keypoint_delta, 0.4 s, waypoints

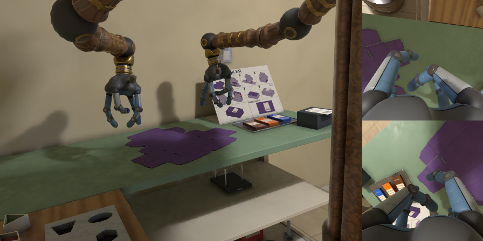R 173 290 1372, 16 97 -17, -67 23 71, 86, tips 0 34 122, 27 0 179, 0 139 161, -27 0 179. L -241 272 1078, -9 94 -33, -26 -34 -90, 86, tips 0 -35 122, 28 0 179, 0 -140 161, -28 0 179. Base. Camera 1299, -2 25 97, 100 9 0

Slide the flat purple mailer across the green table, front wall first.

R499575500498502503504500497t500500499i500500500m500500500r500500500 L500575500499499496501501504t500500500i500500500m500500500r500500500 B500500500
